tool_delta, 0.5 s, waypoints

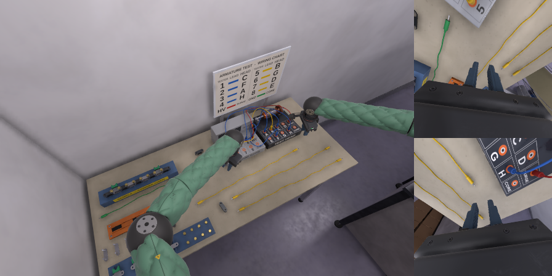R 504 923 671, 16 99 2, -9 -1 100, 22. L 64 933 468, -11 99 -12, 76 0 -65, 22. Base. Camera 1867, -3 82 57, 100 4 0

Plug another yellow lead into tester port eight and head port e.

R559455539484441465500 L372501562515439533500 B500500500
